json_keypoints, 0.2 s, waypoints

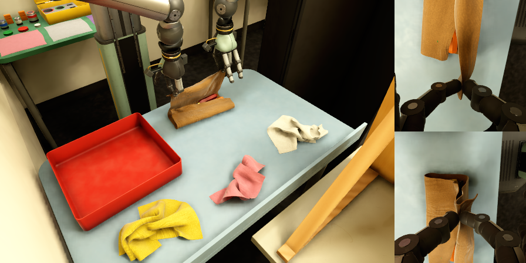R 414 -44 135, -11 3 -99, -99 0 11, 0, tips 0 -10 145, 23 78 145, 0 6 147, -23 77 145. L 420 179 147, 0 0 -100, -100 3 0, 0, tips 0 11 145, 23 -84 143, 0 -6 146, -23 -80 144. Base. Camera 1103 -440 714, -58 41 -70, 60 80 -2
{"right": {"points": [426.8, -47.6, 253.9, 424.1, -44.3, 133.6, 404.2, -44.4, 135.7], "thumb": [0.0, -10.4, 144.6], "index": [23.0, 78.0, 145.4], "middle": [0.0, 6.3, 146.7], "ring": [-23.0, 77.1, 144.8]}, "left": {"points": [419.7, 178.8, 267.4, 410.2, 179.0, 147.3, 430.2, 178.4, 147.4], "thumb": [0.0, 10.9, 144.8], "index": [23.0, -83.6, 143.3], "middle": [0.0, -5.8, 146.4], "ring": [-23.0, -80.5, 144.4]}, "base": [0.0, 0.0, 0.000]}

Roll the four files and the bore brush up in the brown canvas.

{"right": {"points": [402.3, -48.5, 250.3, 400.7, -44.2, 130.0, 380.8, -44.3, 131.9], "thumb": [0.0, 3.4, 138.0], "index": [23.0, 77.9, 145.5], "middle": [0.0, -15.9, 134.6], "ring": [-23.0, 77.7, 144.9]}, "left": {"points": [393.5, 179.5, 262.5, 385.6, 179.5, 142.4, 405.5, 178.9, 142.7], "thumb": [0.0, -4.1, 137.8], "index": [23.0, -87.6, 140.2], "middle": [0.0, 16.4, 134.3], "ring": [-23.0, -80.9, 144.4]}, "base": [-0.2, 0.0, 0.000]}
